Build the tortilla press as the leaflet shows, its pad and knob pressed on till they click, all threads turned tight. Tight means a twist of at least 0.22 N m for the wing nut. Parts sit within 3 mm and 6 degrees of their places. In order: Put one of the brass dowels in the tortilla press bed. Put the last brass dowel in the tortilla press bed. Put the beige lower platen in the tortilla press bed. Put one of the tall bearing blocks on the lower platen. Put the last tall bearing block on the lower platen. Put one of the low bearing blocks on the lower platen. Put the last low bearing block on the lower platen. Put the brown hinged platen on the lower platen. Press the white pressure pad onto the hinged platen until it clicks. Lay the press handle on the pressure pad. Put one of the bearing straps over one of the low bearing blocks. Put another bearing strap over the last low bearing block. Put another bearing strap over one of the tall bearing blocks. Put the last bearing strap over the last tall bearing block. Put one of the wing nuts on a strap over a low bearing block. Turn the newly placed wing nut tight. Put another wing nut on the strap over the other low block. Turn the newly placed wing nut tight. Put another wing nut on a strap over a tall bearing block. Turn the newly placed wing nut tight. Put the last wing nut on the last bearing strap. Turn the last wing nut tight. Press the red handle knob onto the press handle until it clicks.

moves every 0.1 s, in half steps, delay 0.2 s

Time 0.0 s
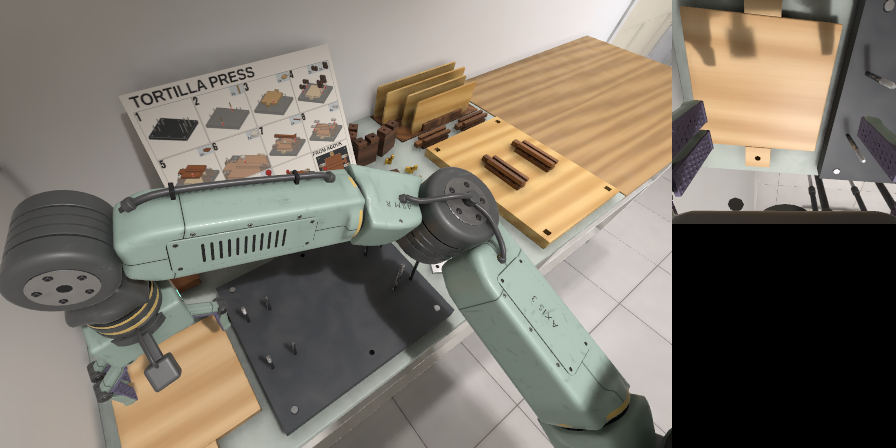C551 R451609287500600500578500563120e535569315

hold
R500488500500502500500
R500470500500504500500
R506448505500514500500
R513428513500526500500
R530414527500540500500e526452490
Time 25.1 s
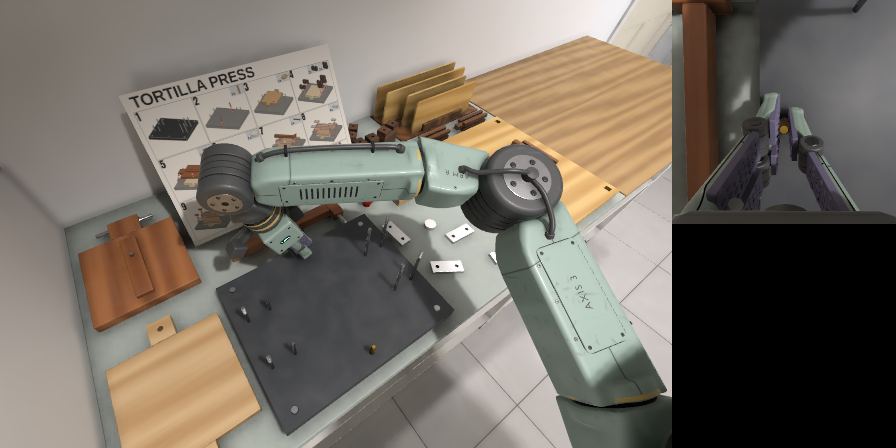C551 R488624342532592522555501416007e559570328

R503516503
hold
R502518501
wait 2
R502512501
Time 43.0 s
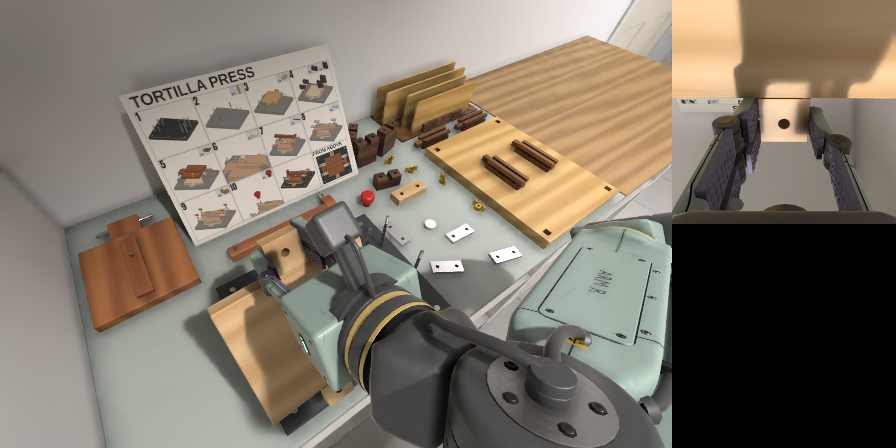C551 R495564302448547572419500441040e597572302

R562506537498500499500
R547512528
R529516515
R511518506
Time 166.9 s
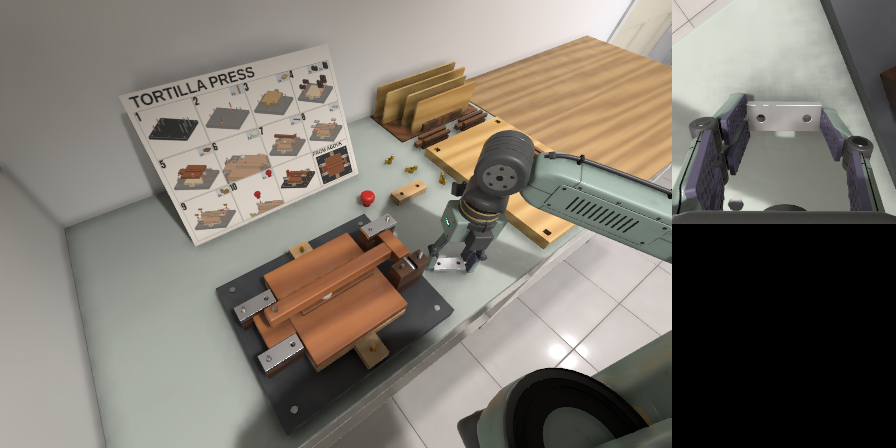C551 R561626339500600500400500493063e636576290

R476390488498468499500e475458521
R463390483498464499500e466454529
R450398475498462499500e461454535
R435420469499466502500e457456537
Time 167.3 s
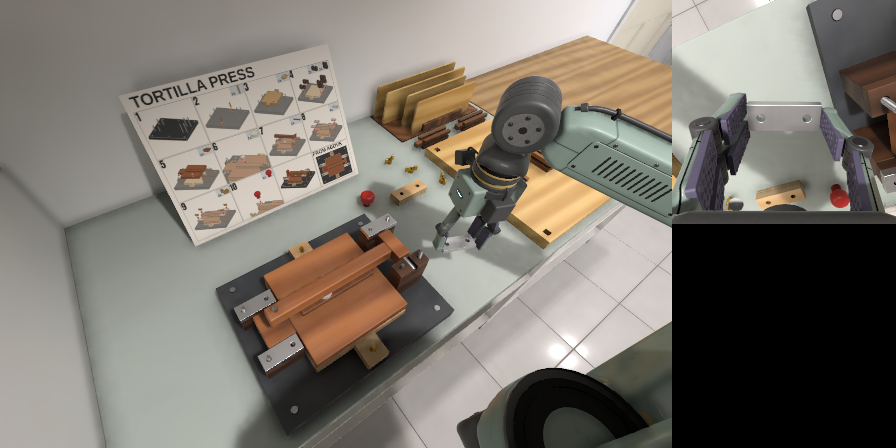C551 R557603337500600500404500473063e630567294

R425442463499470502500e454458538
R428478465500476500500e460470534
R443506472500484500500e472484529
R463520483499490502500e485496519
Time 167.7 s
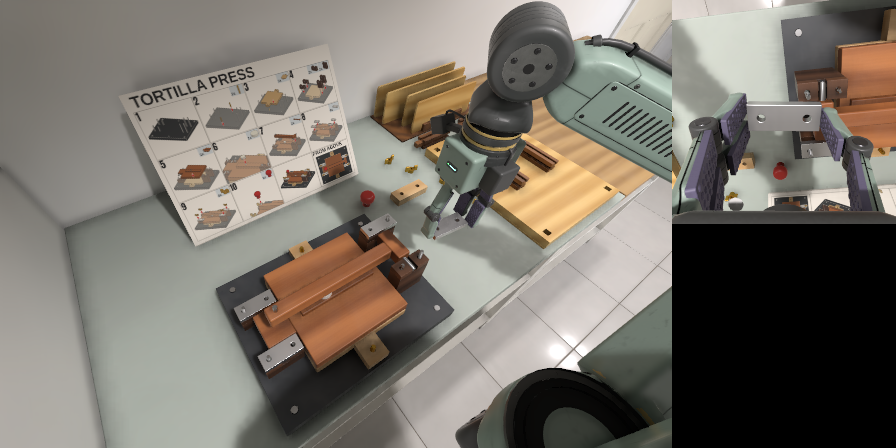C551 R543587330501600500413501450063e621558301

R482524491
R493518497
hold
hold
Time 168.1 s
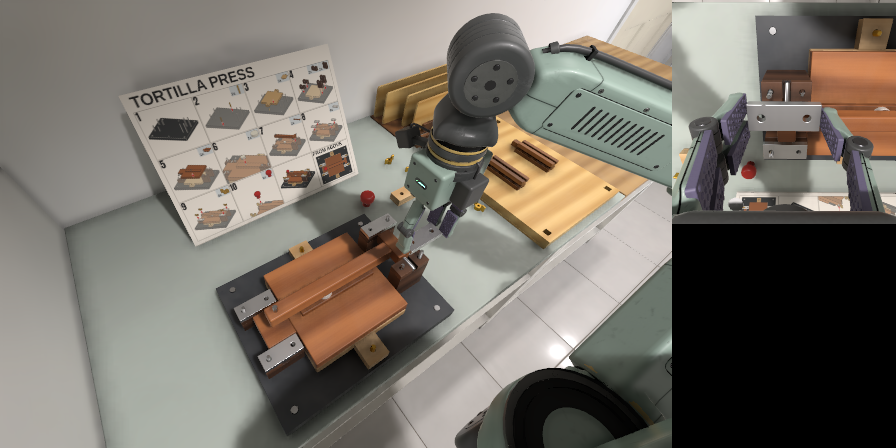C551 R536592326500600500416500445063e619558304

hold
R503510500
R503520500
R500528500
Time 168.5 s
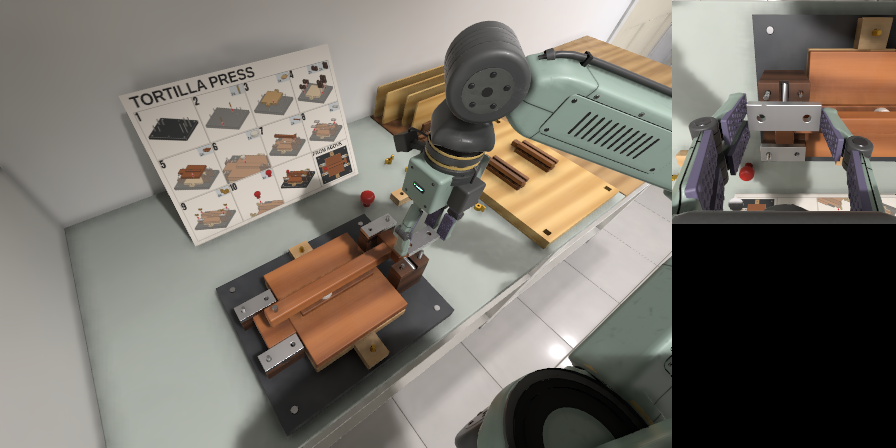C551 R536593326500600500416500445063e619559304

R499530502500498500500e506510502
R500526500e506506499
R500520500500500500500
R500514500
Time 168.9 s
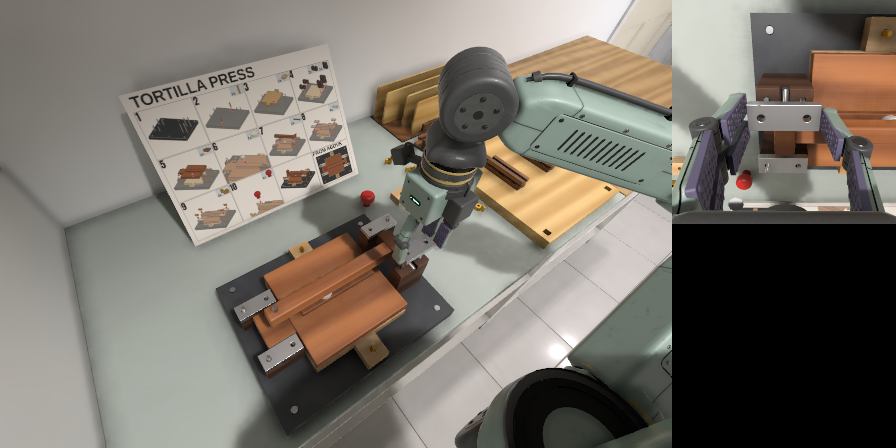C551 R536599326500600500417500444063e620561305

R500510500
R500506500
R500506500
R500508500
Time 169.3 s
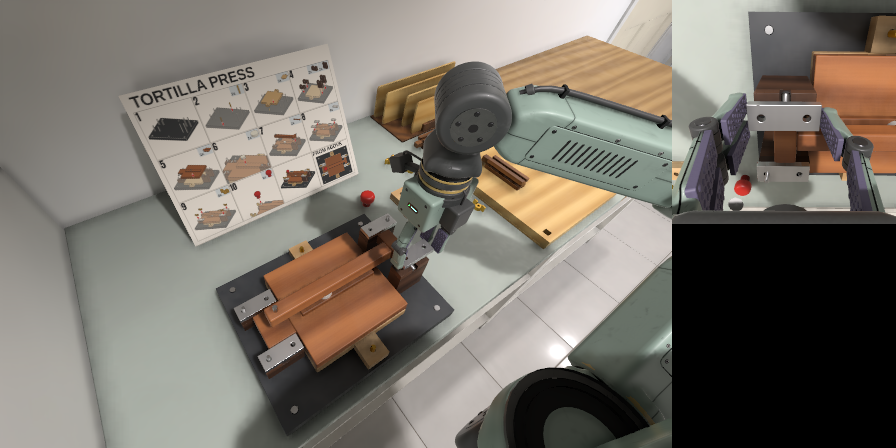C551 R536601327500600500417500445063e621562305

R500508500
R500504500
hold
R500500500
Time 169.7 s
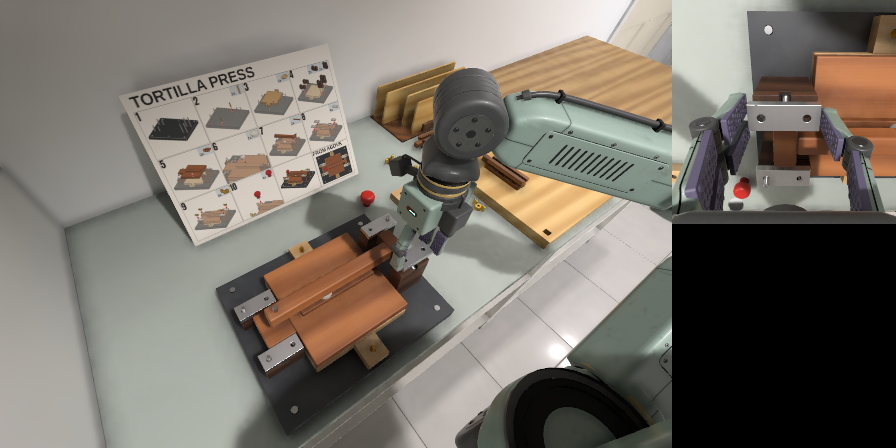C551 R536603326500600500417500444063e621563305

hold
R500502500
R500510500
R500518500
R500516500e503502497
R500510500
R501504498
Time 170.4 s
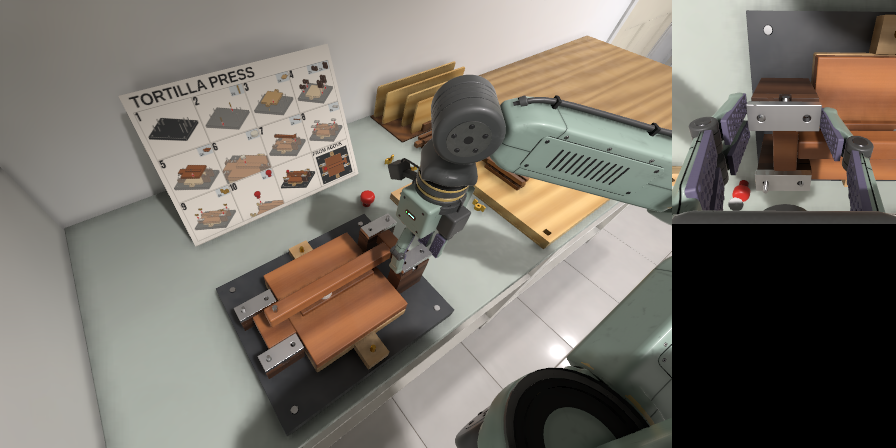C551 R536605327500600500417500445063e622564306

R500502500500500500513
hold
R500500500
hold
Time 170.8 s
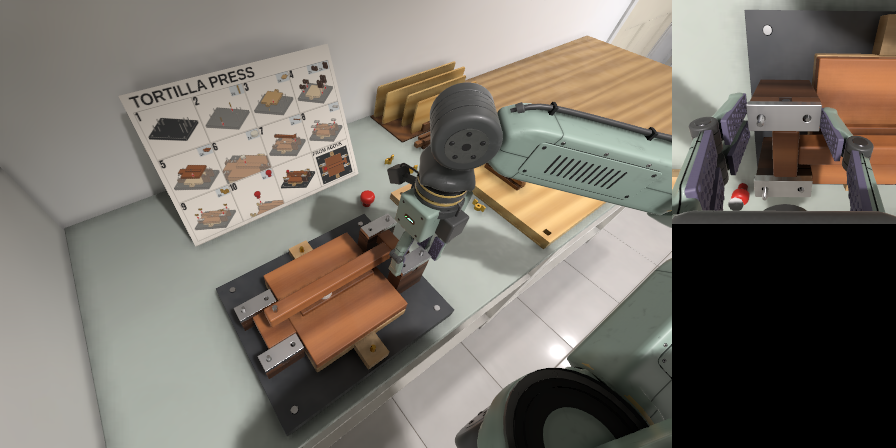C551 R536606326500600500417500444066e622564305

hold
hold
R500484503500502500500
R501466511500504500495
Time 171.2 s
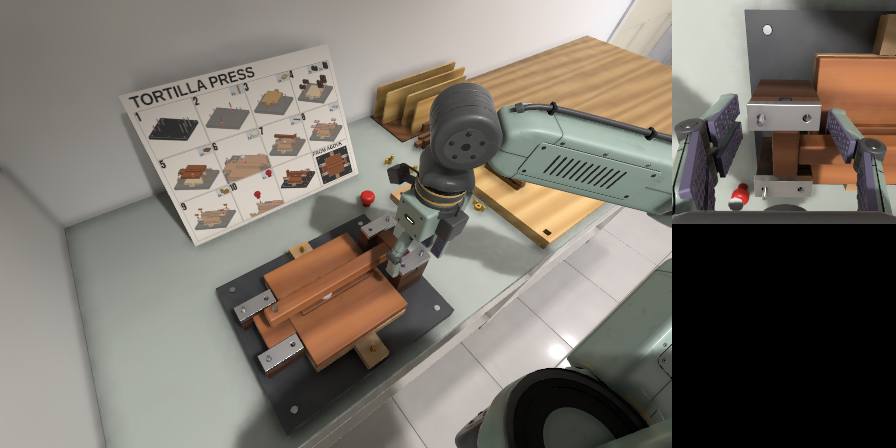C551 R536606326500600500417500444076e622564305

R501462540500512500500e486480502
R504466572500520500487e479476506
R505478596500528500500e475482518
R506490610500536500489e472510544
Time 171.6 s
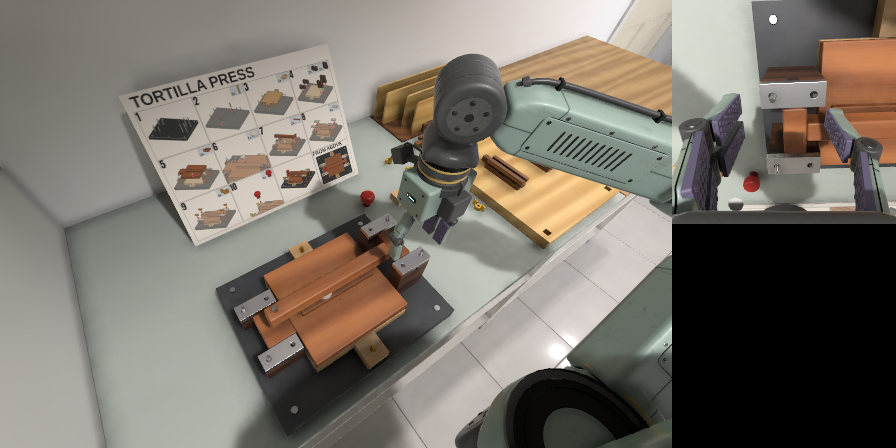C551 R536598338500600499411500454063e619560306

R507498619501542498500e468516549
R506502617501546498484e463502540
R506500617503550500500e458490533
R507500619503552500483e454490535
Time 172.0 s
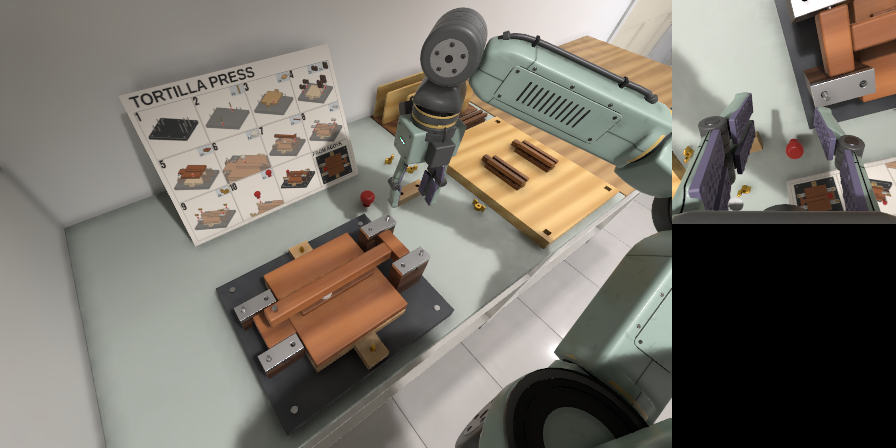C551 R538598360500600498402500480051e611561315

R507502619503552500500e449494538
R506502617503552500494e443498542
R507506616504552498500e438504545
R507514619504552498500e433512548
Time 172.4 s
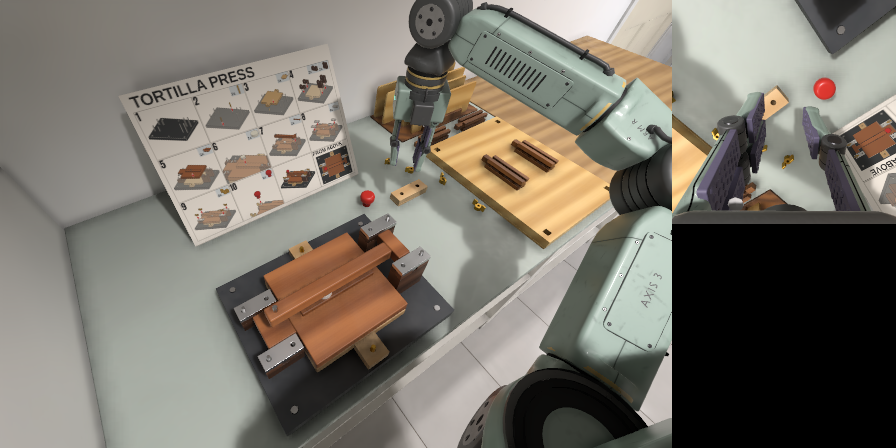C551 R539598385500600498402500519032e600560324

R505532612503550500500e434524550
R506550605503546500500e435534548
R504566588504540498500e447540540
R503574569504534498500e462542531
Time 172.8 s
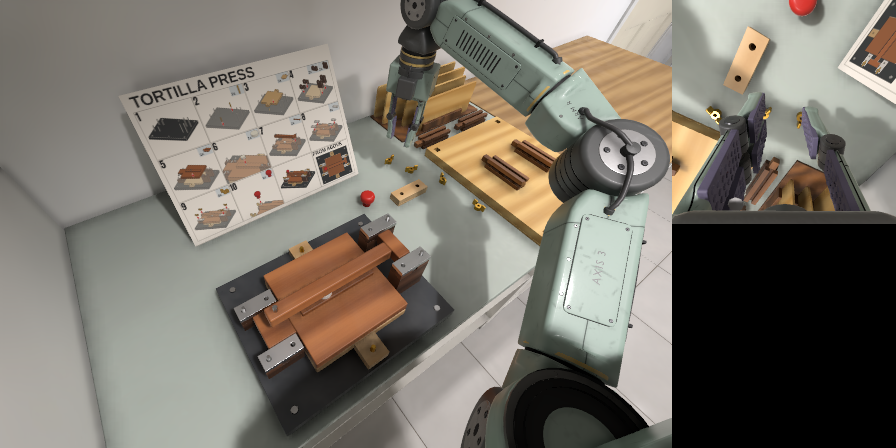C551 R540604409500600498415501553032e585565335

R502572545503526500500e481538523
R501564527503518500500e499532514
R500548513503512500500e507522508
R501534506e507512503
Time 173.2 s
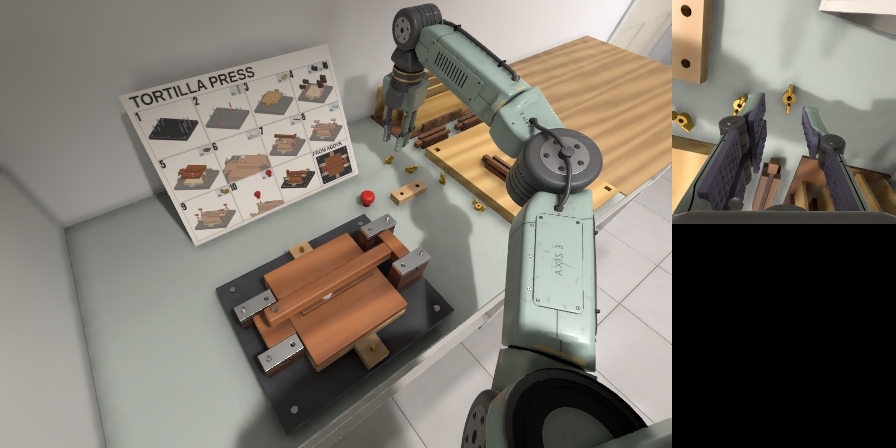C551 R541618420500600499427501569032e579573340

R500518503500502500500
hold
R498500499
hold
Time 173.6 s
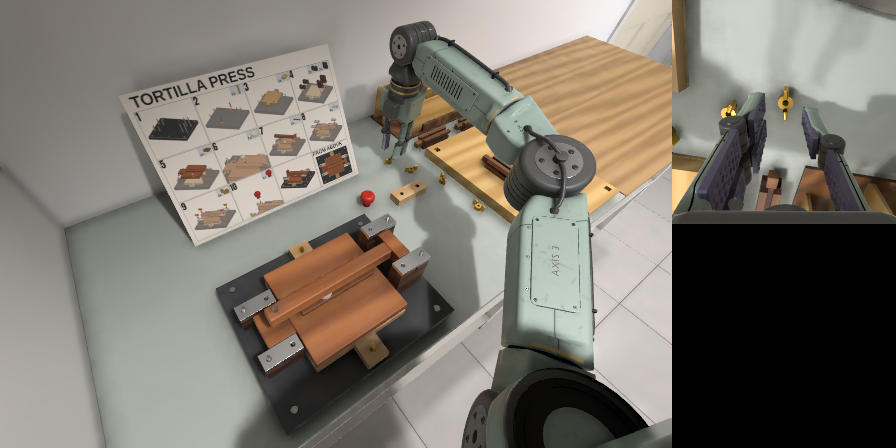C551 R541623420500600499429501571032e580575340

R500502500
R499512502500502500500
R499522502
R500532500
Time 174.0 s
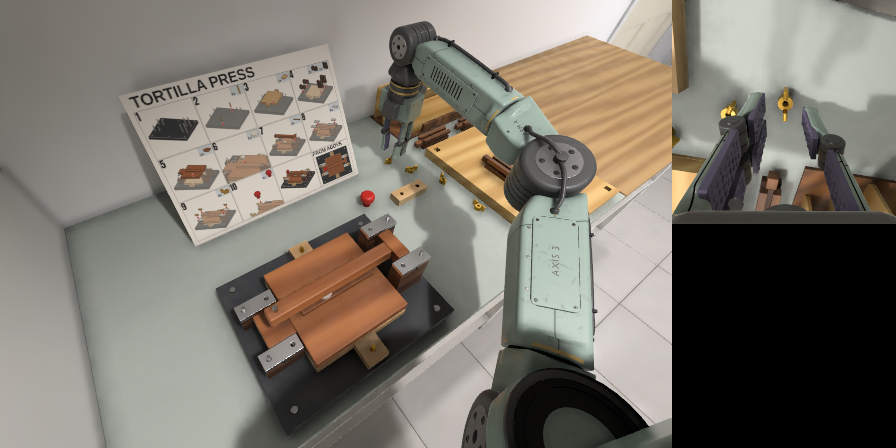C551 R541624420500600500430501571032e580575340

R500534500
R500526500
R500516500
R500508500
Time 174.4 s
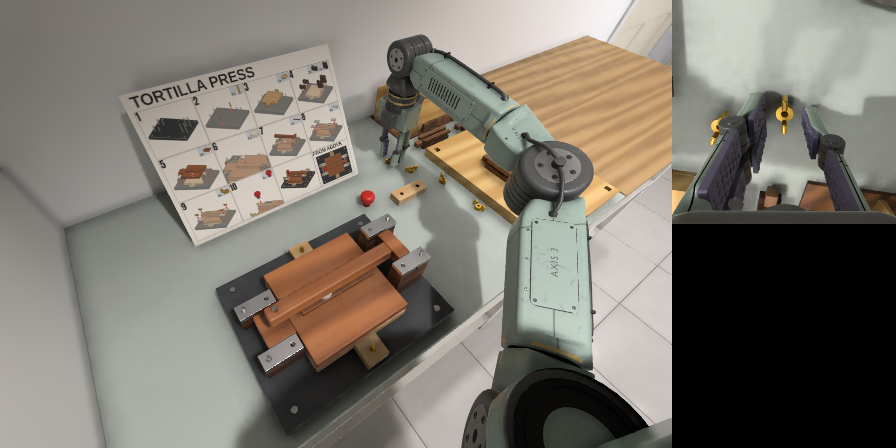C551 R541630421500600500430501571032e582578341

hold
hold
R500500500502500501468
hold
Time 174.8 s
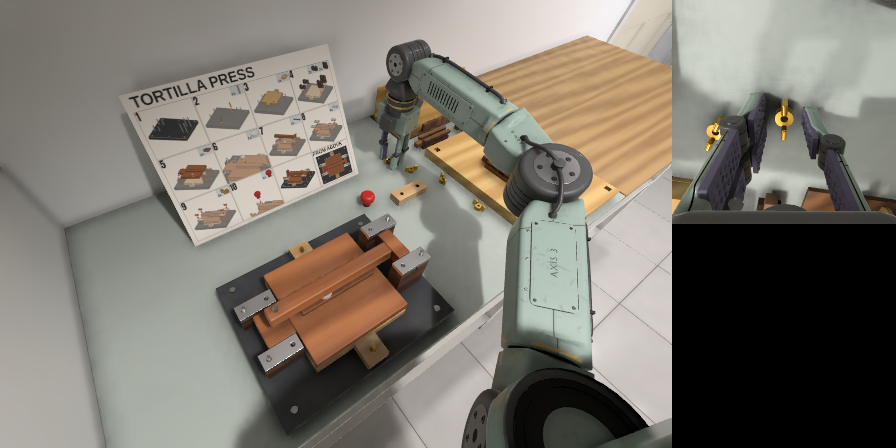C551 R541631421500600500430501571032e582579341

hold
hold
hold
hold
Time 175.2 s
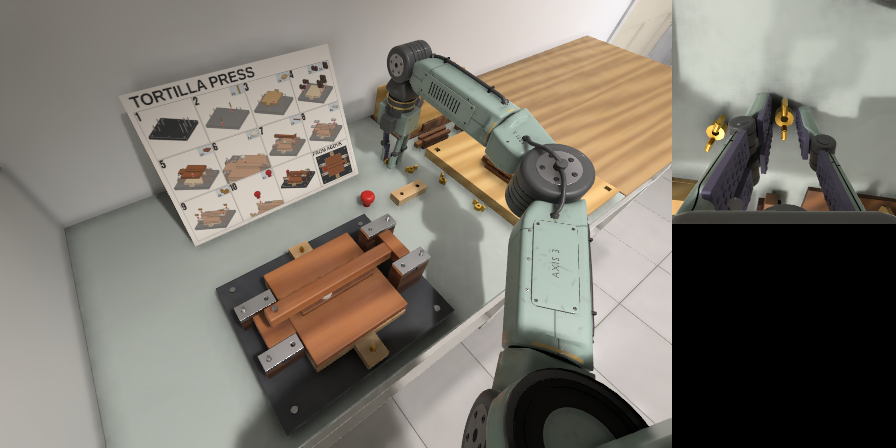C551 R541631421500600500430500571014e583579341

hold
hold
hold
hold
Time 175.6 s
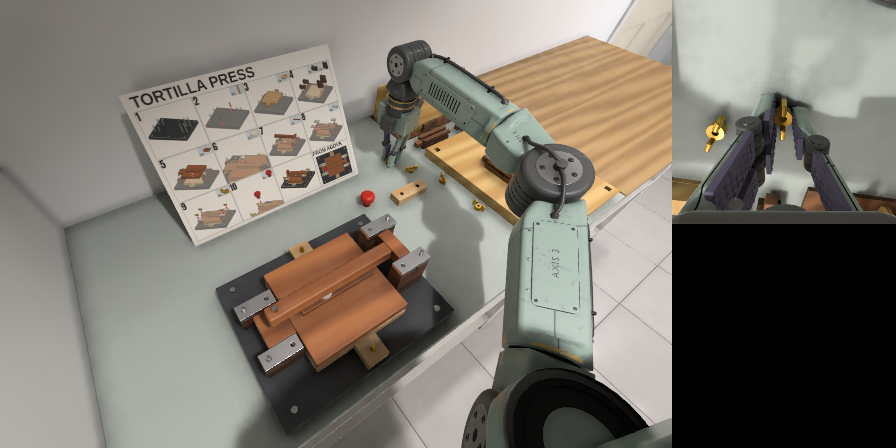C551 R541631421500600500430500571013e583579341

hold
hold
R501482498500502500500
R500460497500504500500
R495434493500510500500e484464495
